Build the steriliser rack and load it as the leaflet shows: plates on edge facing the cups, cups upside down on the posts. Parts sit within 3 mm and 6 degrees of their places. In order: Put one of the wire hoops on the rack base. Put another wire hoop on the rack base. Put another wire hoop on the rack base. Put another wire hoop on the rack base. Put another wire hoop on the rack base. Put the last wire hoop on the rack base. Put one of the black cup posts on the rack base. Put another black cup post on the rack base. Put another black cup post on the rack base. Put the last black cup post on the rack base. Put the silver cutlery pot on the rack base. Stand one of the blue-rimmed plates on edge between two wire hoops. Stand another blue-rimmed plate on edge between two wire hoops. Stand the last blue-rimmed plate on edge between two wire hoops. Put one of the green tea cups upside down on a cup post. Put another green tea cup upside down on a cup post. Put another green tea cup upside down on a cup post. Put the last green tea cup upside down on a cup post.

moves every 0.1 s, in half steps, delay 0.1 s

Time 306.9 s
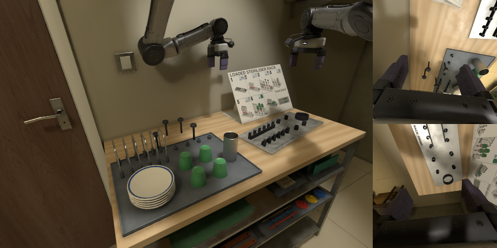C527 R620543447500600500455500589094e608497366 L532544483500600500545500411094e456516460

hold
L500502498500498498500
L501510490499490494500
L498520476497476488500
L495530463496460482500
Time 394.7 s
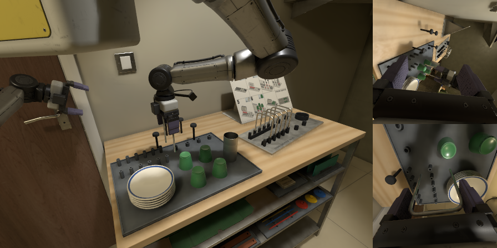C527 R475579392499600500550501414085e554519376 L392556417575545548544411514094e364550314

B500499500
B505494500
B514485500
B523473500
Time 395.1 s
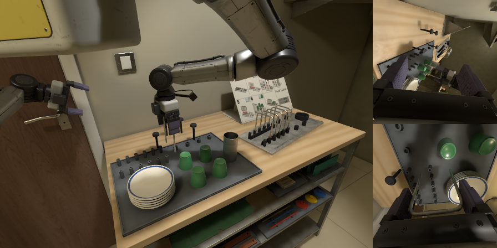C527 R476579393499600500550500414085e555519377 L393556417575545548544411514094e365550315

B531462500
B538455500
B542452500
B542452500
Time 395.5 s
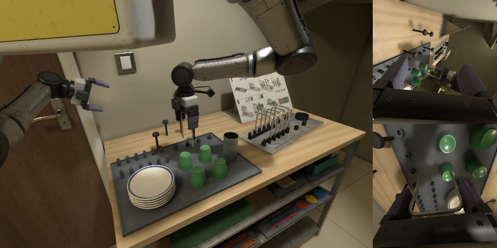C527 R495579402500600500550500414085e571519384 L412556426575545548544411514094e381550323

B539454500
B533460500
B526469500
B517480500
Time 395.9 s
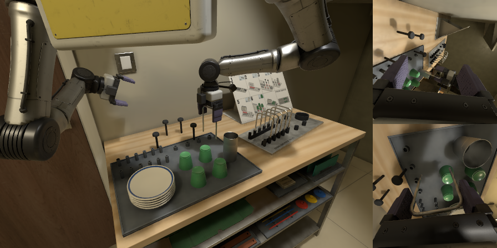C527 R517579413500600500550500413084e593519395 L434556437575545548544411514094e404550333

B508491500
hold
hold
hold
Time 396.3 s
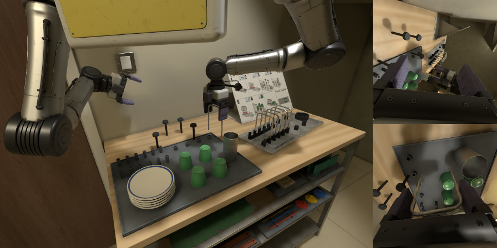C527 R520579415500600500550501414084e600519399 L438556439575545548544411514094e410550337

hold
hold
hold
R520500504
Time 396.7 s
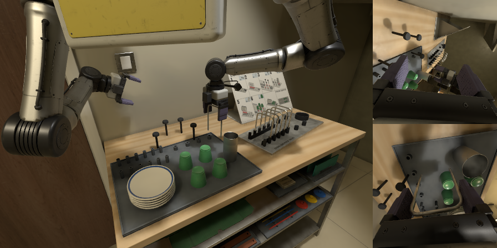C527 R520579415500600500550501414084e599519398 L437556439575545548544411514094e410550337

R545502508500498500500
R575504513
R593504514500496500500
R603504515500496500500
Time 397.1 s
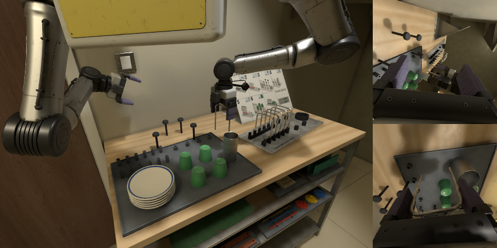C527 R531579417500600500551501414084e605515394 L438556439575545548544411514094e410550337

R605504518500496500500
R605504518500496500500
R605504518500496500500
R605508518500496498500
